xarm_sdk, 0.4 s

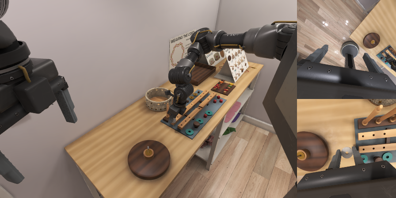R 456 -323 930, 24 -9 -97, -35 -94 0, 35. L 588 236 1352, 0 0 -100, 0 -100 0, 110. Camera 367 357 1552, 25 -78 -58, -96 -28 -5
right.set_servo_cartesian([456.1, -322.8, 929.9, 179.8, -14.9, -20.3])
right.set_gripper_position(267)
left.set_servo_cartesian([587.5, 235.7, 1352.0, -180.0, 0.0, 0.0])
left.set_gripper_position(850)

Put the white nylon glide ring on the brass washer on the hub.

right.set_servo_cartesian([491.5, -221.8, 941.6, 180.0, -14.8, -10.7])
right.set_gripper_position(2)
left.set_servo_cartesian([587.4, 235.8, 1351.7, -180.0, 0.0, 0.0])
